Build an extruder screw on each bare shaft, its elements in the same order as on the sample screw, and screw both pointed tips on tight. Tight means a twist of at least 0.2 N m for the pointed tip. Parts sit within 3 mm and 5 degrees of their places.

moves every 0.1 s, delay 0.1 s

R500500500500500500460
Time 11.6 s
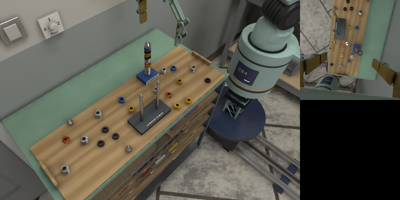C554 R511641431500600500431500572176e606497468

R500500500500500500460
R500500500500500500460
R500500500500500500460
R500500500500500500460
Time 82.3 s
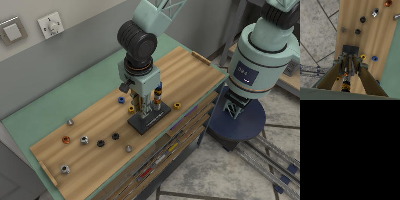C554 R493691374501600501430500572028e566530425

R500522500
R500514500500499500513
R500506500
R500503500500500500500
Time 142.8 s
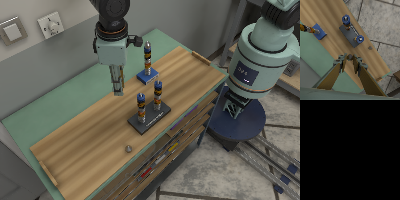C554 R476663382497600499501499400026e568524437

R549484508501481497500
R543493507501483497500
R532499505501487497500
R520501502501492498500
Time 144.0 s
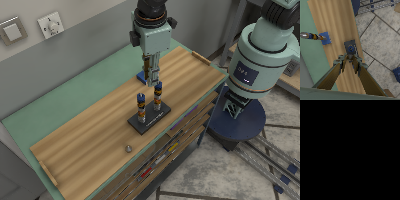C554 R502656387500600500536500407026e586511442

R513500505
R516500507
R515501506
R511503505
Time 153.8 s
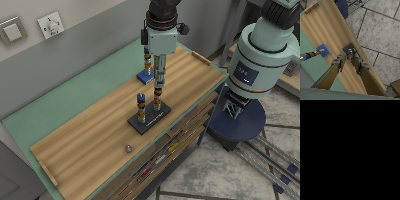C554 R510661390500600500514500401035e590509444

hold
hold
R500500500500502500500
R500500500500516500500
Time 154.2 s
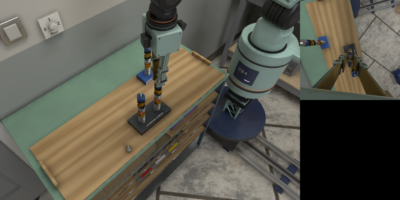C554 R510661390500600500537500407025e590509444

R500500500500532500490
R500500500500540500500
R500500500500540500500
R500500500500540500500
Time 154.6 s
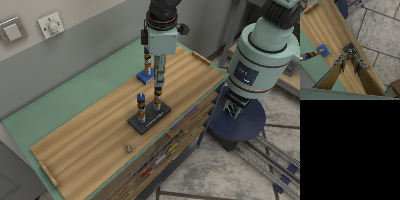C554 R510661390500600500499500400025e590509444

R500500500500541500500
R500500500500541500500
R500500500500541500500
R500500500500541500500
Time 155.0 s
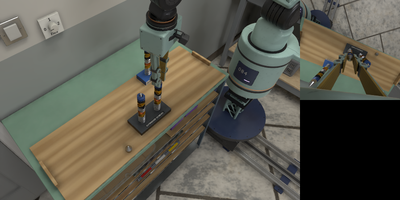C554 R510661390500600500442500418025e590509444

R500500501500541500500
R500500501500541500500
R500500501500541500500
R500500501501541500500
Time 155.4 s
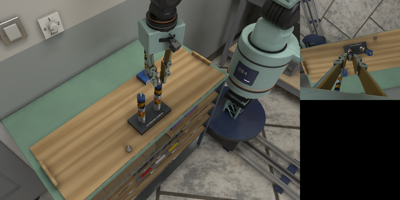C554 R510661390500600500406500466025e590509444

R500499501501541500500
R500499501500541500500
R500499501500541500500
R500499501500541500500
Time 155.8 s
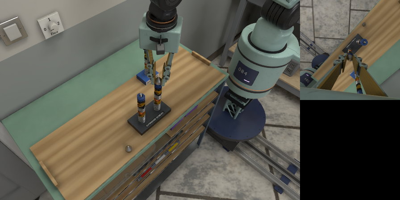C554 R510661389500600500404500526025e590509444

R501499501500540500500
R501499501500541500500
R501499501500541500500
R501499501500541500500
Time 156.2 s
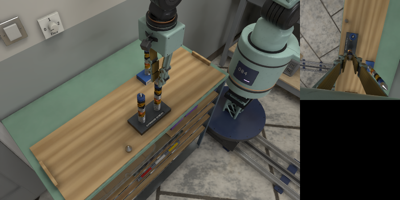C554 R510661390500600500436500577025e590509444

R501499501500541500500
R501499500500541500500
R501499500500541499500
R501499500500541499500
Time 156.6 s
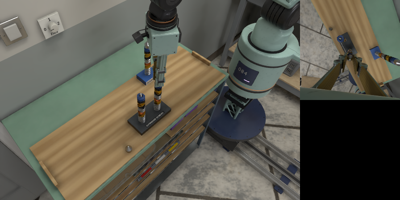C554 R510661390499600500491500600025e590509444

R501499500500541500500
R501499500500541500500
R501499500500541500500
R501499500500541500500
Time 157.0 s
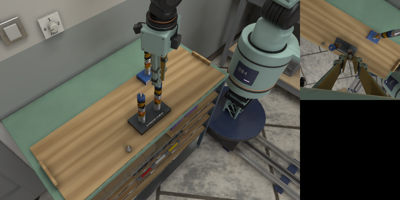C554 R510661390500600500550500587025e590509444

R501499500500540500500
R501499500500541500500
R501499500500541500500
R500499499500541500500
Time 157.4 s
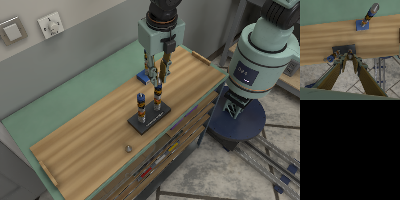C554 R510661390500600500591500542025e590509444

R500499499500541500500
R500499499500541500500
R500499500499540500500
R500499500499540500500
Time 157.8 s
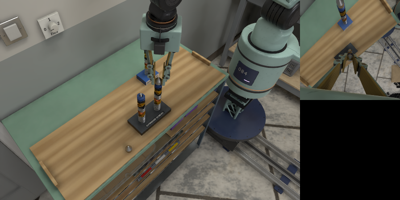C554 R510661390500600500598500483025e590509444

R500499499500537500500
R500499499500523500500
R500499499500508500500
hold
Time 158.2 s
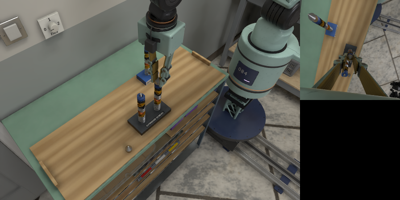C554 R510661390500600500578500438025e590509444

hold
R500499500500500500510
hold
hold
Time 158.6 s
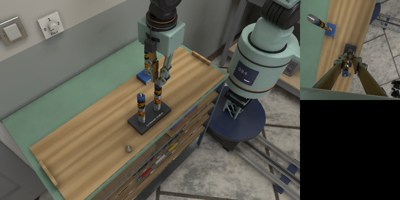C554 R510661390500600500578500437025e590509444

hold
R500500500500496500500
R500500500500481500500
R500501500500466500500
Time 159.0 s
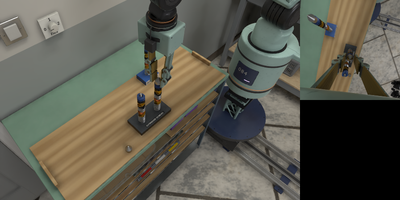C554 R510661390500600500579500439035e590509444

R500501500500460500500
R500500500500459500500
R500500500500459500500
R500500500500459500500
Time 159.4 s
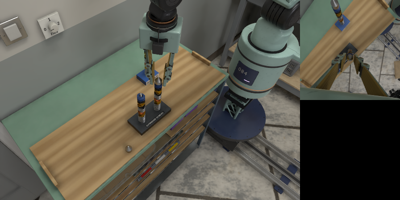C554 R510661390500600500599500488035e590509444

R500500500500459500500
R500500500500459500500
R500500500500459500500
R500500500500459499500
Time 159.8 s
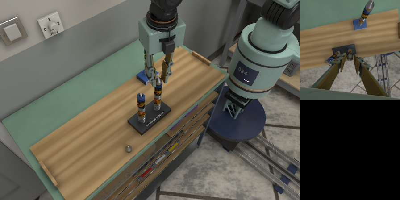C554 R510661390499600500588500548035e590509444

R500500500500459499500
R499500500500460500500
R500500500500459500500
R500500500500459500500
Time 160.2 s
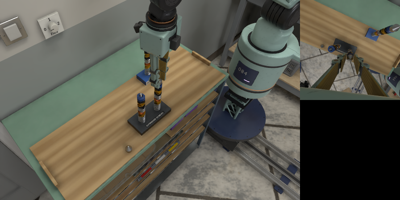C554 R510661390500600500545500589035e590509444

R500500500500460500500
R500500500500460500500
R500500500500459500500
R500500500500459500500
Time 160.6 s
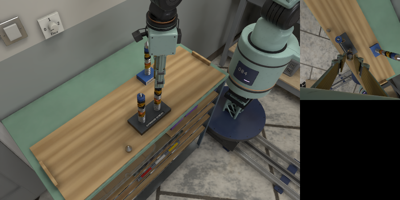C554 R510661390500600500486500599035e590509444

R500500500500459500500
R500500500500459500500
R500500500500459500500
R500500500500460500500
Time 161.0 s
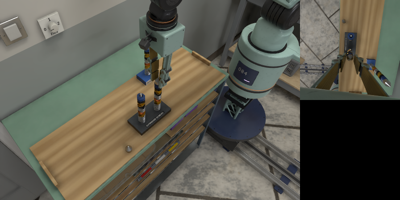C554 R510661390500600500431500573035e590509444

R500500500500459500500
R500500500500459500500
R500500500500459500500
R500500500500460500500
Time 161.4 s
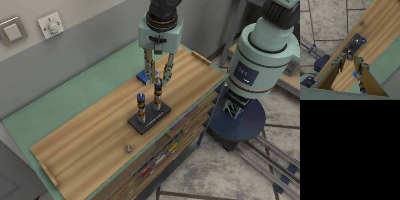C554 R510661390500600500402500520035e590509444

R500501500500460500500
R500500500500459500500
R500499500500459500500
R500500500500459500500
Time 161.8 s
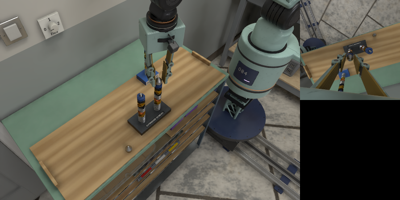C554 R510661390500600500408500461035e590509444

R500500500500459500500
R500500500500459500500
R500500500500460500500
R500500500500459500500
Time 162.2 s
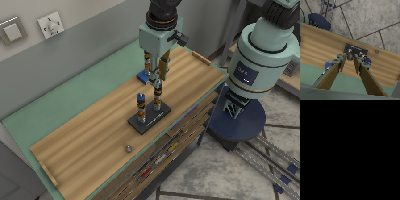C554 R510661390500600500447500415035e590509444

R500500500500459500500
R500500500500459500500
R500500500500459500500
R500500500500466500483
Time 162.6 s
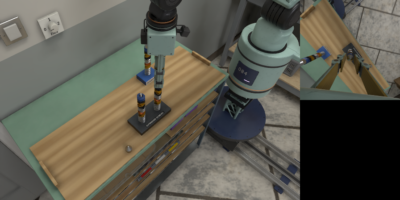C554 R510661390500600500505500400035e590509444

R500500500500481500500
hold
hold
R500500500500507500500
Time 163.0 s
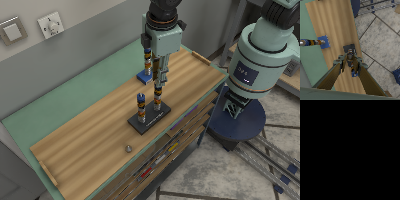C554 R510661390500600500537500407026e590509444

R500500500500522500500
R500500500500536500500
R500500500500541500500
R500500500500541500500
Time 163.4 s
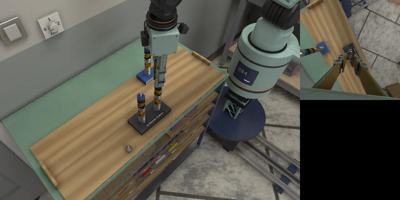C554 R510661390500600500508500400026e590509444

R500500500500541500500
R500500500500541500500
R500499500500541500500
R500499500500541500500
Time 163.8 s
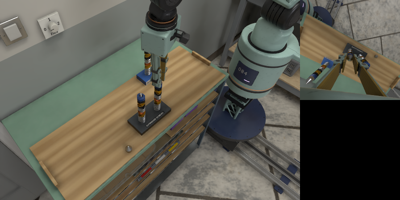C554 R510661390500600500450500414026e590509444

R500499500500540500500
R500499500500540500500
R500499501500541500500
R500499501500541500500
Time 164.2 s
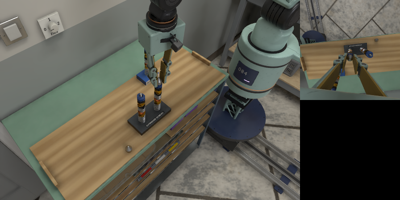C554 R510661390500600500409500458026e590509444

R500499501500541500500
R500499500500541500500
R500499500500541500500
R500499501500541500500
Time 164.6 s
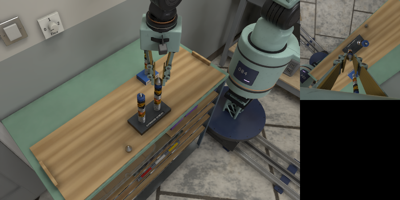C554 R510661390500600500402500517026e590509444

R500499501500541500500
R500499501500541500500
R501499500500541500500
R501499500500541500500
